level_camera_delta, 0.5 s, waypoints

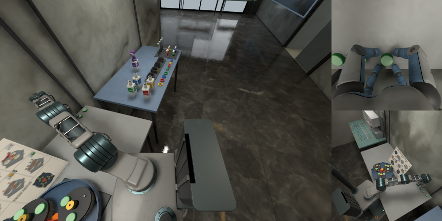R -723 727 450, 0 100 -1, -87 0 -49, 50, tips 0 -35 157, 34 0 157, 0 34 157, -35 0 157. Base. Head -90 52. Camera 744, 0 79 62, 100 0 0

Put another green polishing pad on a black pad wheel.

R500501500500500500484t500508500i491500500m500491500r507500500 B500500500 E501500
